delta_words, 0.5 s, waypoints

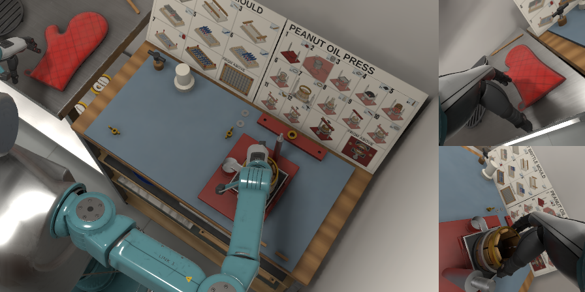R 93 1228 438, 14 99 -3, 9 1 100, 89, tips 6 -7 123, 22 96 125, 4 97 127. L -585 1265 787, 0 100 0, -42 0 -91, 96, tips 15 12 123, 21 -106 124, 4 -106 125. Base. Camera 1387, -1 92 38, 100 1 0

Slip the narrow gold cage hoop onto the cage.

R down 9 close 15t501517503i500495501m500487500 L right 0t500500500m500500500 B500500500
